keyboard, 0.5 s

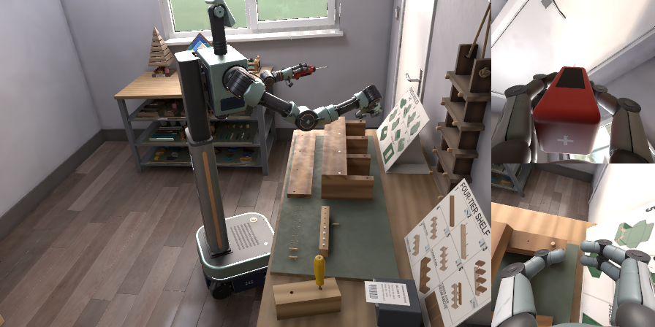R 534 830 1775, 16 73 67, 98 -19 -2, 19, tips 0 -19 129, 12 18 131, -12 17 131. L 279 700 2176, 96 -1 27, -17 76 63, 35, tips 0 25 144, 12 -27 146, -12 -27 146. Base. Camera 1784, -5 51 86, 100 10 0

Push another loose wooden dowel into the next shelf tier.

R> s5 L> d1 r2 s6 x15 B -26 -59 -11.5
